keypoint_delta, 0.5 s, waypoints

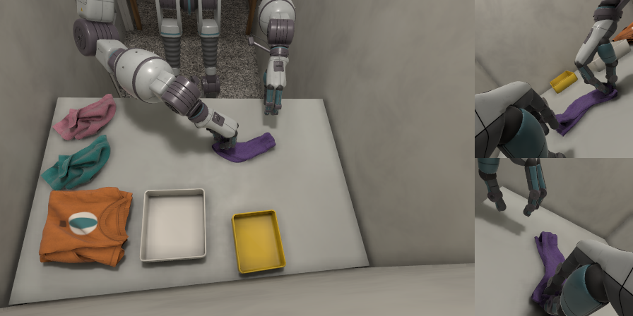R 51 788 430, 6 100 -2, 96 -6 -26, 0, tips 22 47 154, 32 65 155, 6 62 155. L 213 747 567, 2 93 -37, -4 37 93, 42, tips 21 -27 153, 30 -89 155, 6 -89 155. Base. Camera 822, 12 90 42, 99 -13 0

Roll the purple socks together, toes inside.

R535489490445493515445502516t502529487i497482492m501490494 L500500500500502504500499496t500500500 B500500500
